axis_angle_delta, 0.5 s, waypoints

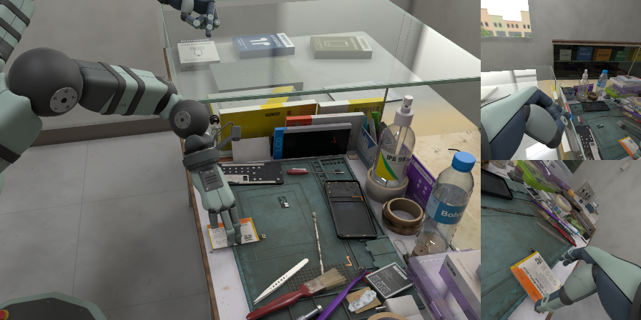R 540 -115 39, 7 -3 -100, 18 -98 4, 76, tips 12 -5 105, 20 84 105, 5 83 105, -8 34 56. L 566 194 282, 9 -76 -64, -99 -11 -1, 0, tips 18 -37 67, 15 -40 105, 5 -37 62, -8 -34 56. Camera 447 -674 620, 17 78 -61, 98 -21 0

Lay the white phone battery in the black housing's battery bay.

right position: -0.9 0.2 -0.2; rotation: 0.41 0.23 -0.88 3.9; thumb: 0.0 0.0 0.0; index: 0.0 -0.1 0.0; middle: 0.0 0.0 0.0; ring: -0.1 0.0 0.0
left position: 0.0 0.0 0.0; rotation: 0.59 -0.78 0.22 0.1; thumb: 0.0 0.0 0.0; index: 0.0 0.0 0.0; middle: -0.1 0.0 0.0; ring: 0.0 0.0 0.0
